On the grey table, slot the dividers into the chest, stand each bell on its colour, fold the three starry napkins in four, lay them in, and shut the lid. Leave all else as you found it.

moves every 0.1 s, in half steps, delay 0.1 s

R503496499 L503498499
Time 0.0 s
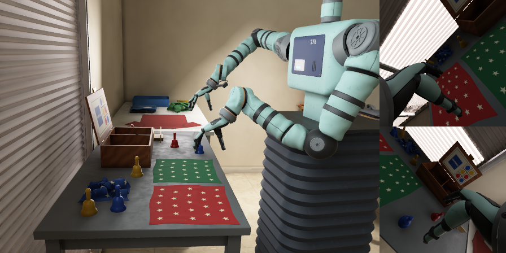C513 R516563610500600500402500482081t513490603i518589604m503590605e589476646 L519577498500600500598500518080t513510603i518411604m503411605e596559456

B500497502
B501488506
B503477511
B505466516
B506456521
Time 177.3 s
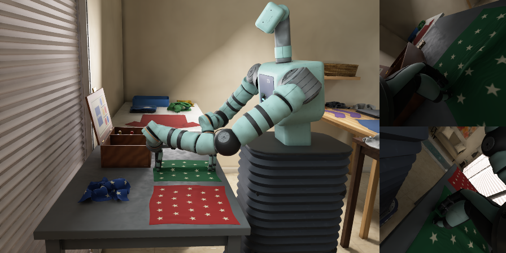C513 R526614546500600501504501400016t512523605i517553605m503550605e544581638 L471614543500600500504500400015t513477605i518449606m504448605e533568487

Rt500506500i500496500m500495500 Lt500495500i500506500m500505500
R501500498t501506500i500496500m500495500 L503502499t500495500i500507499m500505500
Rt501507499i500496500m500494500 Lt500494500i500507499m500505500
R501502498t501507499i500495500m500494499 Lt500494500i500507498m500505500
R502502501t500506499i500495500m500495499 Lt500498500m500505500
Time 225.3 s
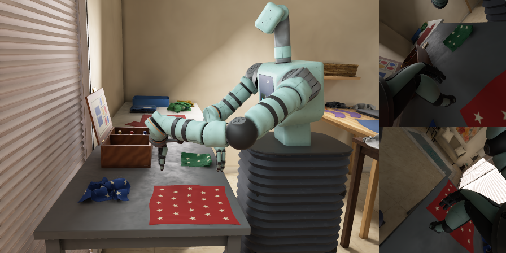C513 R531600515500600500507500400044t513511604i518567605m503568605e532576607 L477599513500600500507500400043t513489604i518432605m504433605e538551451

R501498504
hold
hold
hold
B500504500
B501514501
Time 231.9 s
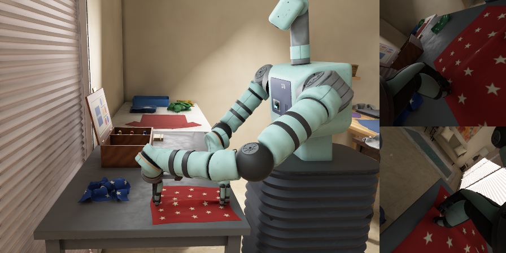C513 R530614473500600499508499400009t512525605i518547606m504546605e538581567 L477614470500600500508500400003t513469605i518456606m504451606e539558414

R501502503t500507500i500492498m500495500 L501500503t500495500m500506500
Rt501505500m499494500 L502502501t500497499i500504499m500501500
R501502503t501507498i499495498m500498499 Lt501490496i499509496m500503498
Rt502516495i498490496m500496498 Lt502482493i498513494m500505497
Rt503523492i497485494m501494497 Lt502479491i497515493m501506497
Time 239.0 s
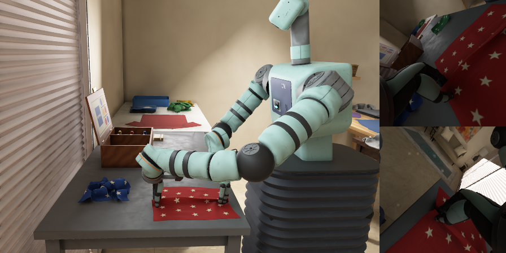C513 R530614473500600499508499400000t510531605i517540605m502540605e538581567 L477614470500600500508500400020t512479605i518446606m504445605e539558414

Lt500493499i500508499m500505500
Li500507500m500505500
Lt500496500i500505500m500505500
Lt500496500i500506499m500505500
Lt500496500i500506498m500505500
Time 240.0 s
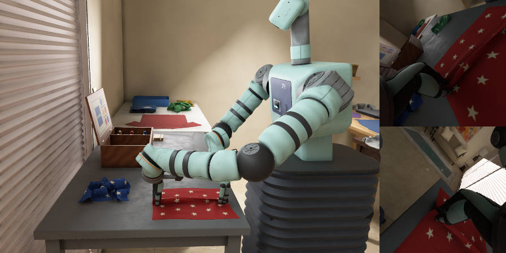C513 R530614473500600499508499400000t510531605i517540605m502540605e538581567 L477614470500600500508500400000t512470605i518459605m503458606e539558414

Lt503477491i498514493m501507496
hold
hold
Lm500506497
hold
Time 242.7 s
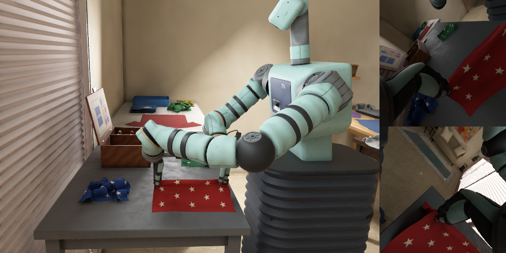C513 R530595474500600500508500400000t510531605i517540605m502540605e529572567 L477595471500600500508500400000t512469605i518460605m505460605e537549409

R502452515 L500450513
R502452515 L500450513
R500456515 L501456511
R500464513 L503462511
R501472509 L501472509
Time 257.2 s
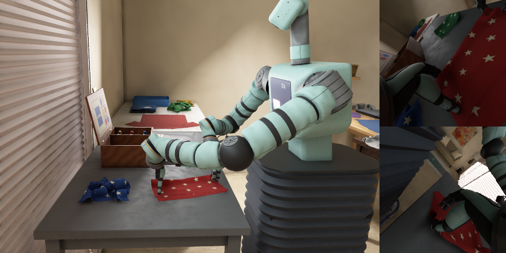C513 R527611516500600493508493401040t513513604i518566605m503565606e554580606 L476615498500600500508500400080t513510603i518413604m503419605e532559431

L502498494t500497500m500498500
L502498494t500492503i500506502m500503501
L502500492t500485504i500509501m500507500
L502500492t500479504i499513501m500510500
L502500492t500481502i500511500m500509500
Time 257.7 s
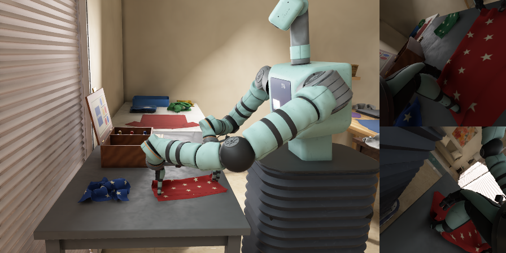C513 R527611516500600493508493401040t513513604i518566605m503565606e554580606 L476615497500600500508500400069t513504605i518422606m503420605e532559430

L502502492i500508500m500506500
L502504494t501493500i500502500m500503500
L503502499t501498499i500499499
Lt501501499i500497499
Lt501502499
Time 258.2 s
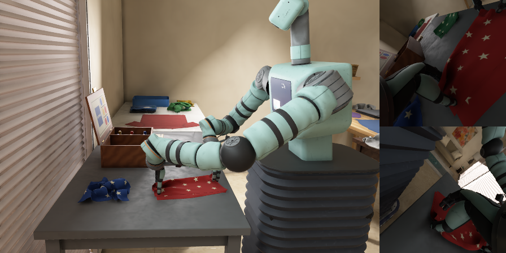C513 R527611515500600493508493401040t513513604i518566605m503565606e554580606 L476614496500600499508499400051t512493606i517431606m503428605e532558429

Lm500501500
Lt501502499
hold
L503496499t501496500i500503500m500503500
L502490501t501488500i500509500m500506500
L501484503502500501500t502481498i500513498m500508499
L501480504t501482497i500513498m500509499
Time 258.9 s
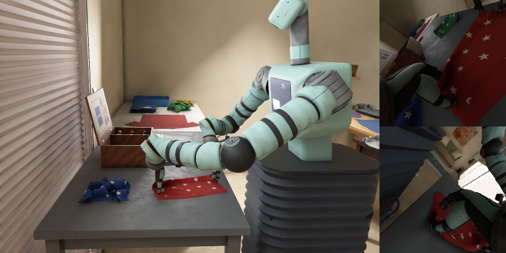C513 R527611516500600493508493401040t513513604i518566605m503565606e554580606 L476614496500600499508499400047t513491605i518432606m503431605e532558429

L500480506t501489498i500509499m500509499
L500484508t500497500m500507500
L500490508t499510501i500492501m500496501
L500492506t499516501i500485501m500488501
Lt499514501i500487501
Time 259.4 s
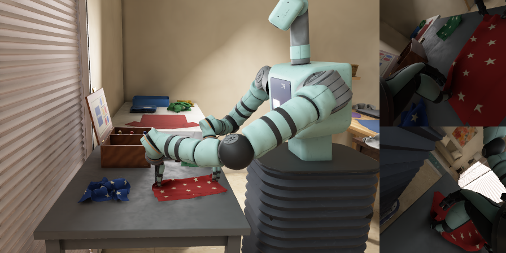C513 R527611516500600493508493401040t513513604i518566605m503565606e554580606 L476610498500600500508500400027t513480604i518440605m503439605e531557429

hold
hold
hold
L501496503496496499500t500496500i500502500m500501500
L501496504490492499500t500494500i500505500m500505500
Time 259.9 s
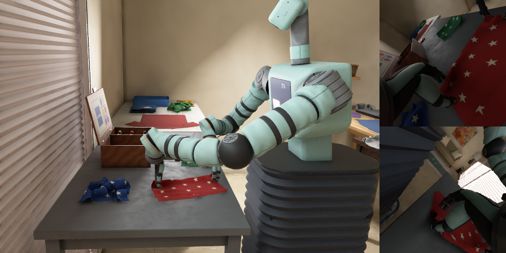C513 R527611516500600493508493401040t513513604i518566605m503565606e554580606 L475610498500600500508500400048t512491604i518431605m503430605e530556430

R502498501 L500498506484490497500t500494500
L499498510478486495500t500495500i500505500m500505500
R502500501 L498496512476484497500t501500500i500501500m500500501
L501498511476484497500t500495500i500504500m500501500
R502498501 L499498510478484495500t500499500i500502500m500502500
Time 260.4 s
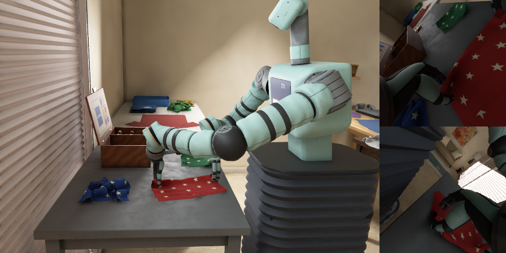C513 R527611516500600493508493401040t513513604i518566605m503565606e554580606 L475610500504599484518483403036t513485604i518436605m503435605e527552434

R502498501 L500498508476482495500t500495499i500504499
R502500501 L500498506476482495500t501489498i500508499m500505499
L502500507477484493500t500501500i500499500m500501500
L503500505478484491500
R502498501 L504502501478484491500
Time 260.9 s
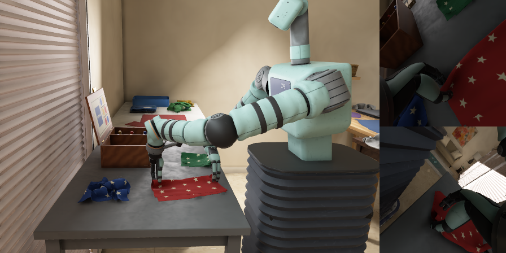C513 R527612516500600493508493401040t513513604i518566605m503565606e554580606 L475611502515591462533459415026t513479604i518441605m503439605e522546447

R502500501 L504502499480486492500
L503500499481488492500
L503500499487492494500
L503498499492494498500
hold
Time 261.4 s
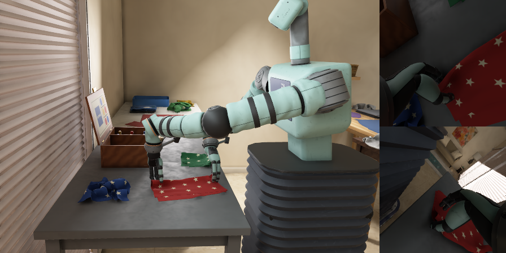C513 R527612516500600493508493401040t513513604i518566605m503565606e554580607 L475611502526583451538444427032t513483604i518438605m503438605e522544456

hold
hold
Rt500506500i500495500m500494500 Lt500496500i500504500m500505500
hold
Rt500506500i500495500m500494500 Lt500496500i500505500m500505500
Rt500505500i500495500m500494500 Lt500496500i500504500m500505500
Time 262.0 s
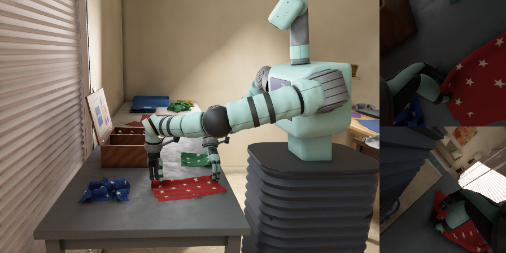C513 R527612516500600493508493401031t513517605i518561605m503560606e554580607 L475611502527582450539443428025t513480604i518441605m503442605e522544456

Rt500504500i500495500m500494500 Li500504500m500505500
Rt500504500i500495500m500494500 Lt500497500i500504500m500505500
Rt500504500i500495500m500494500 Lt500497500i500505500m500505500
Rt500504500i500495500m500494500 Lt500496500i500505500m500505500
Rt500504500i500495500m500494500 Lt500496500i500505500m500505500
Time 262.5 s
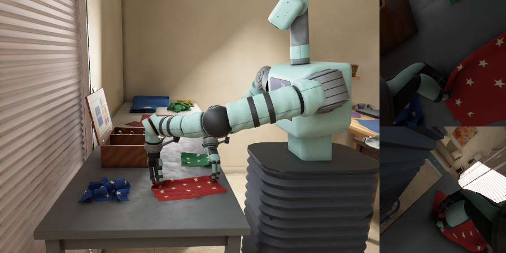C513 R527612516500600493508493401017t513523605i518554605m503551606e554580607 L475611502527582450539443428014t513476604i518448605m503449605e522544456

Rt500505500i500495500m500494500 Lt500496500i500505500m500505500
Rt500505500i500495500m500494500 Lt500496500i500505500m500505500
Rt500505500i500495500m500494499 Lt500496500i500505500m500505500
Rt500505500i500494500m500494499 Lt499496500i500505500m500505500
Rt500505500i500494500m500494500 Lt499496500i500506499m500506500
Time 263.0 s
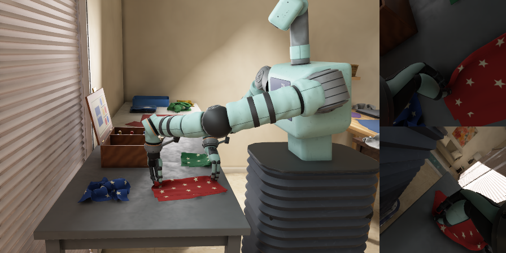C513 R527612516500600493508493401002t513530605i518547606m503542605e554580607 L475611502527582450539443428001t513470604i518455606m503457606e522544456

Rt500506500i500494499m500496500 Lt500495500i500506498
Rt500506499i500494498 Lt500494499
Rt500508499 Lt500494499i500503499
Rt500508499 Lt501490496i499505498m501505497
Ri500501501 Lt502483493i499510496m501508495
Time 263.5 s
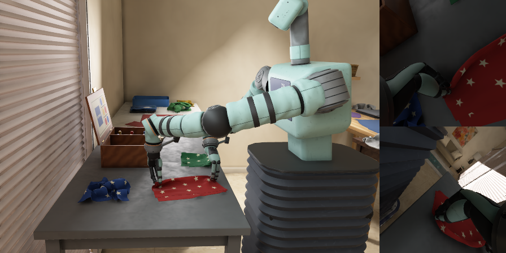C513 R527612516500600493508493401000t513533606i518540605m503540607e554580607 L475611502527582450539443428000t512469605i518458605m503459607e522544456

Rt500512496i499496499m501494497 Lt503477491i498513494m501509495
Rt501520492i498489495m501492495 Lt503478491
Rt502525490i498485493m501490494
hold
hold
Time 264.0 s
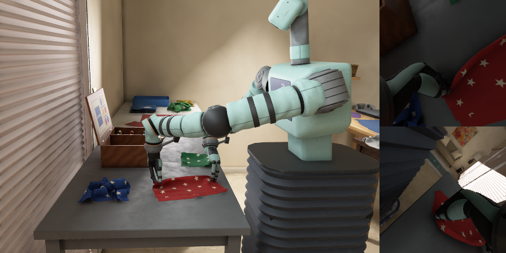C513 R527612516500600493508493401000t513535606i517541605m504541607e554580607 L475611502527582450539443428000t512468605i520460605m503460606e522544456

hold
hold
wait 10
R502490494 L503490497504504501500
R503480490503500499500 L504482495508506502500
R505468485 L505474491513510506500
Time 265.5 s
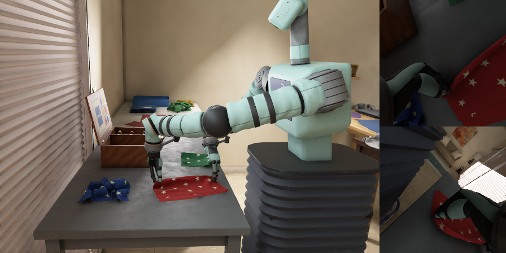C513 R527611516500600493508493401000t515535606i518541605m507542608e554580606 L475610501526583451538444426000t512468605i520460605m503460606e521544455

R505460478502500501500 L504466487519514508500
R505458476504500501500 L504462487520514508500
R505456476 L504462487520514508500
R506458475503500499500 L503462484521516507500
R506460473 L503460484519516506500
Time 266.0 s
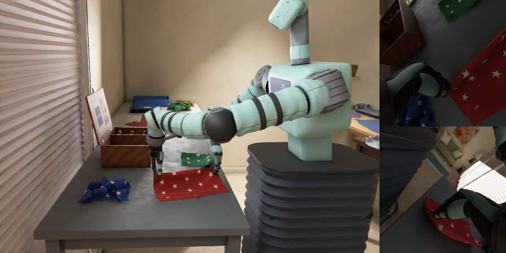C513 R528599509500600496507496400000t515535606i518541605m507542608e543576601 L475601498512593465530463412000t512468605i520460605m503461606e522543437

R506462468e467490465 L504462480519514506500
R506464466502500501500e466490460 L503462476519514506500
R506466462e465488458 L504464474520512504500
R506470462502500501500e467486456 L503466471518512503500
R506472462e469484457 L503466470516512503500
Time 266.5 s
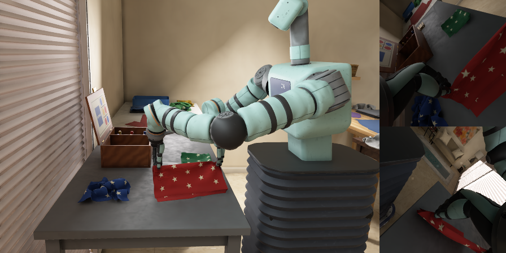C513 R529591501500600498507498400000t515535606i518541605m507542608e535574593 L475592493504598480520480404000t512468605i520460605m503461606e525543427

R506470460502500501500e472484456 L503466470515510500500
R506470460 L503468470515510500500
R506472462 L503470470514510502500
R506474466500500500500 L503472471512508502500
R505476470 L503476476510506501500
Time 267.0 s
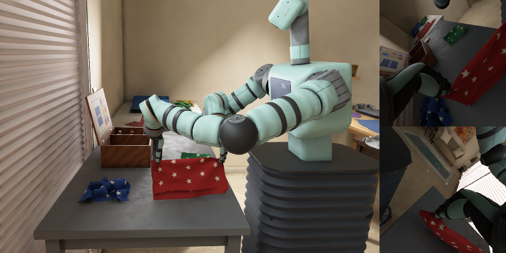C513 R530583489500600500507500400000t515535606i518541605m507542608e526568579 L476583484501600495510495401000t512468605i520460605m503461606e530542416

R505482478500500500500 L503480482508506502500
R504488489 L503486490506504502500
R504492495 L503492497
R502496501500500500500
hold
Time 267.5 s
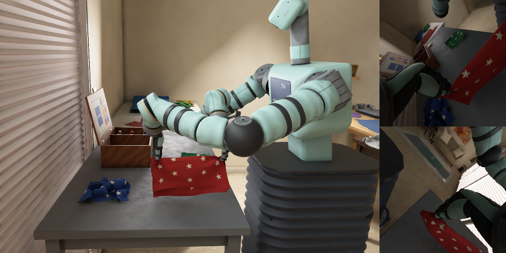C513 R530581485500600500507500400000t515535606i518541605m507542608e524566575 L476581481500600500508500400000t512468605i520460605m503461606e532542413

hold
hold
hold
hold
R503498503 L501498504
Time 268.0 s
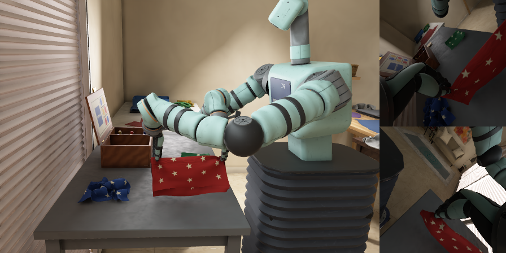C513 R530581485500600500507500400000t515535606i518541605m507542608e524566575 L476581481500600500508500400000t512468605i520460605m503461606e532542413

hold
hold
hold
hold
hold
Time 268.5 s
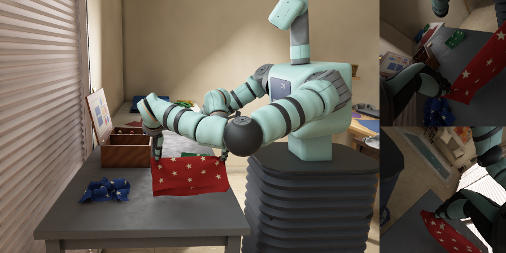C513 R530581486500600500507500400000t515535606i518541605m507542608e524566575 L476581482500600500508500400000t512468605i520460605m503461606e532543414

hold
hold
hold
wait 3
R501498503
R501500504 L503500505498500499500
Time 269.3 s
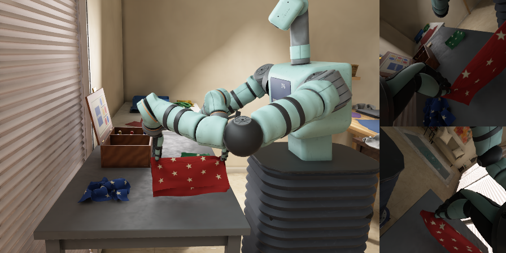C513 R530581486500600500507500400000t515535606i518541605m507542608e524566575 L476581482500600500508500400000t512468605i520460605m503461606e532543414

R501502509498500499500 L501504509
R502506513496500501500 L502506513496500499500
R501508517494500500500 L502508515494500500500
R499506523494500500500 L500504519494500500500
R501502523494498500500e523520528 L501502523494500500500
